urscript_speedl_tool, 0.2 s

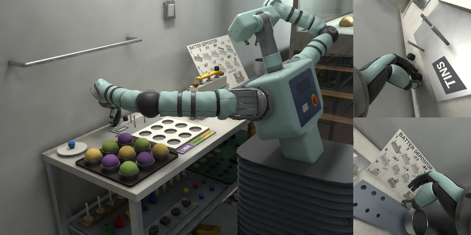R 368 320 1813, 0 100 0, -74 0 67, 35, tips 13 15 104, 20 63 105, 6 63 105. L -291 576 1434, -16 99 5, -33 0 -94, 19, tips 12 -21 105, 20 -53 106, 5 -52 106. Base. Camera 592, -1 37 93, 100 4 0

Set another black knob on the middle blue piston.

speedl(in_tool([0.000, 0.000, 0.000, 0.00, 0.00, 0.00]), a=5) # right
rq_move(143) # right
set_thumb([0.000, 0.000, 0.000]) # right
set_index([0.000, 0.000, 0.000]) # right
set_middle([0.000, 0.000, 0.000]) # right
speedl(in_tool([0.000, 0.000, 0.000, 0.00, 0.00, 0.00]), a=5) # left
rq_move(250) # left
set_thumb([0.007, -0.068, -0.023]) # left
set_index([-0.005, 0.027, -0.013]) # left
set_middle([0.000, 0.017, -0.015]) # left
set_base([0.000, 0.000, 0.00])
